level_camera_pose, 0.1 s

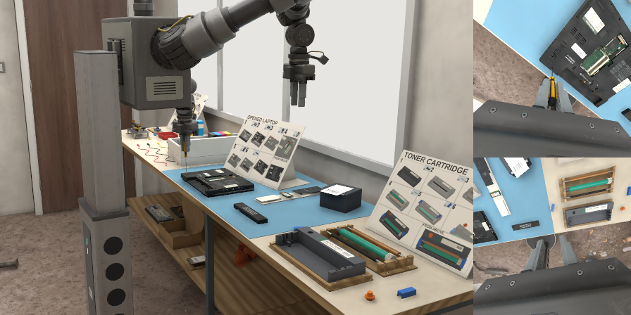R 195 216 1612, 0 100 0, 48 0 -88, 30. L -225 501 2195, 0 100 0, 81 0 -59, 14. Base. Camera 1457, 0 24 97, 100 0 0
R549554653500600500548500412030 L444625799500600500581500441014 B500500500

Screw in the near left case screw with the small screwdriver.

L444625799500600500600500490000
